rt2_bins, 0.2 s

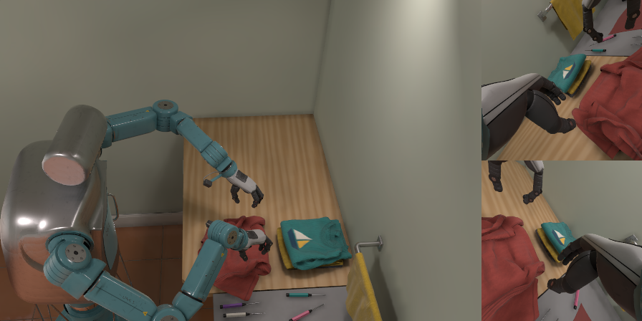R 594 -121 917, 5 0 -100, 93 38 5, 45, tips 15 17 125, 21 77 126, 4 77 126. L 601 92 916, 5 0 -100, -92 40 -5, 45, tips 14 -17 124, 21 -77 125, 4 -77 125. Base. Camera 409 -994 2220, 11 70 -71, 99 -14 2

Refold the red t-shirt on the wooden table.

0 111 129 125 128 129 131 135 128 128 128 128 128 128 128 128 128 116 128 125 128 131 125 137 128 128 128 128 128 128 128 128 128 128 128 128
